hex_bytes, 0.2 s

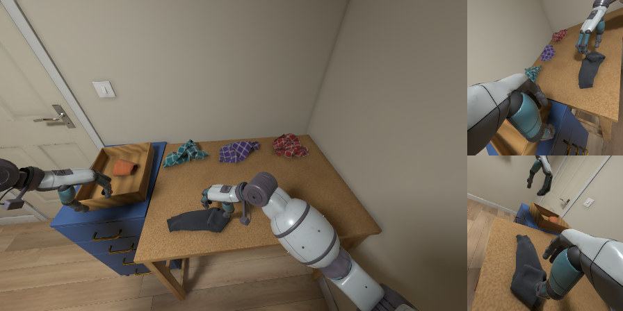R -67 620 383, -17 98 9, -88 -20 44, 61, tips 21 17 153, 30 99 154, 6 99 154. L -477 514 353, 0 100 0, -56 0 -83, 50, tips 22 -23 153, 30 -93 155, 6 -93 155. Base. Head -6 41. Camera 1506, 0 66 75, 100 0 0

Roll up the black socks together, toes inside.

8107B87FD7A48078227AC8008008008008008007FF7EF801800800800800800800946800800800800800800800800800800800800800800
